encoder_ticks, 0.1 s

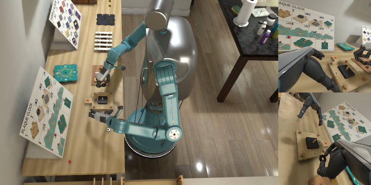R joints 36 11 -56 117 18 -87 26, 390 36 54, -1 0 -100, 76 65 0, 11, tips 18 28 107, 18 64 108, 6 44 63. L joints -13 33 12 119 78 -55 15, 391 237 62, 1 -79 -62, -100 -1 0, 96, tips 15 12 123, 21 -106 124, 4 -106 125. Torso joints 308. Base. Camera 313 1066 1333, -9 -60 -79, -100 4 8
2455,2178,1406,3383,2248,1056,2341,11,18,28,107,18,64,108,6,44,63,1903,2426,2190,3398,2938,1420,2220,96,15,12,123,21,-106,124,4,-106,125,308,0,0,2048

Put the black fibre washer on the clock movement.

2489,2065,1369,3286,2205,1046,2362,0,18,32,105,19,59,106,6,44,63,1903,2426,2190,3397,2939,1420,2219,96,15,12,123,21,-106,124,4,-106,125,308,0,0,2048
